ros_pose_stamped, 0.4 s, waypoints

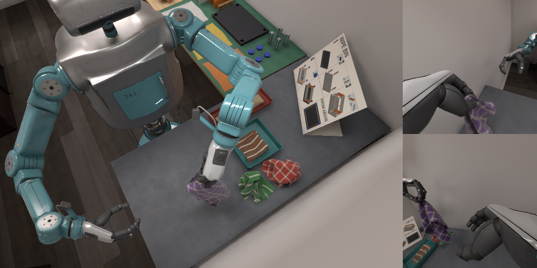R 516 -228 1041, -17 89 -42, 98 18 0, 50, tips 15 14 124, 21 79 125, 4 79 125. L 555 25 1161, -20 -28 -94, -82 57 0, 0, tips 15 -43 122, 20 -56 125, 5 -54 124. Base. Camera 719 -42 1781, -40 19 -90, 52 86 -5
right_pose: {position: {x: 0.5163, y: -0.2281, z: 1.0407}, orientation: {x: -0.540, y: -0.648, z: -0.343, w: 0.413}}
right_gripper: {position: 0.0502}
right_thumb: {thumb_x: 0.0152, thumb_y: 0.0142, thumb_z: 0.1245}
right_index: {index_x: 0.0214, index_y: 0.0794, index_z: 0.1251}
right_middle: {middle_x: 0.0041, middle_y: 0.0793, middle_z: 0.1254}
left_pose: {position: {x: 0.5548, y: 0.0252, z: 1.1610}, orientation: {x: 0.457, y: -0.872, z: 0.081, w: 0.155}}
left_gripper: {position: 0.0000}
left_thumb: {thumb_x: 0.0153, thumb_y: -0.0434, thumb_z: 0.1220}
left_index: {index_x: 0.0201, index_y: -0.0556, index_z: 0.1249}
left_middle: {middle_x: 0.0048, middle_y: -0.0537, middle_z: 0.1239}
base: {forward: 0.0000, left: 0.0000, turn_left: 0.000}

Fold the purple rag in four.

right_pose: {position: {x: 0.5118, y: -0.1955, z: 1.0261}, orientation: {x: -0.493, y: -0.606, z: -0.386, w: 0.491}}
right_gripper: {position: 0.0456}
right_thumb: {thumb_x: 0.0152, thumb_y: 0.0167, thumb_z: 0.1245}
right_index: {index_x: 0.0214, index_y: 0.0774, index_z: 0.1251}
right_middle: {middle_x: 0.0041, middle_y: 0.0772, middle_z: 0.1253}
left_pose: {position: {x: 0.5366, y: 0.0223, z: 1.1827}, orientation: {x: 0.457, y: -0.872, z: 0.081, w: 0.155}}
left_thumb: {thumb_x: 0.0183, thumb_y: -0.0612, thumb_z: 0.1137}
left_index: {index_x: 0.0197, index_y: -0.0393, index_z: 0.1179}
left_middle: {middle_x: 0.0050, middle_y: -0.0480, middle_z: 0.1209}
base: {forward: -0.0001, left: 0.0000, turn_left: 0.000}
